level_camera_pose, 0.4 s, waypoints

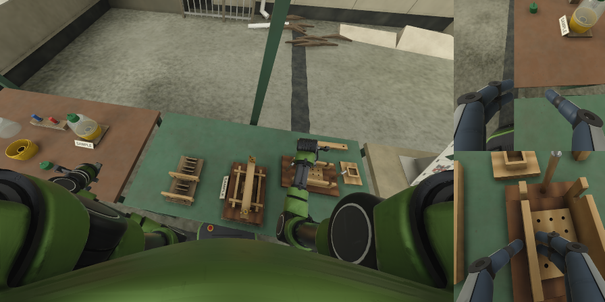R 470 803 360, 46 86 -22, -24 -12 -96, 19, tips 0 -19 145, 12 18 147, -12 18 147. L -558 632 205, -51 85 16, 31 0 95, 50, tips 0 34 145, 12 -33 146, -12 -33 147. Base. Head 0 62. Camera 875, 0 88 47, 100 0 0
R618701340546586478476488404019t500500500i500500500m500500500 L361658301449585516531500595050t500500500i500500500m500500500 B500500500 E500500

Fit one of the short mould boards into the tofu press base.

R618696340546586478476488404021t500499500i500501500m500501500 L361658301449585517531500595050t500499500m500501500
